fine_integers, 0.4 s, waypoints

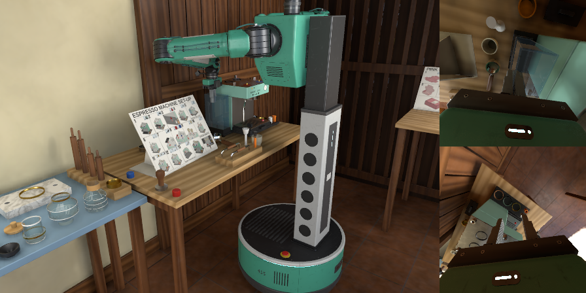R 455 -359 404, 0 0 -100, -70 -71 0, 40. L 475 67 205, 0 -2 -100, 0 -100 2, 3. Base. Camera -736 1467 628, 60 -72 -35, -77 -64 -2
45545,-35948,40408,-29041,11922,-17,3954,47520,6680,20484,31217,-10,-74,279,0,0,0

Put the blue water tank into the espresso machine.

45518,-35937,40426,-29044,11924,-13,3954,47705,6343,19641,31352,-10,-94,0,23,1,0
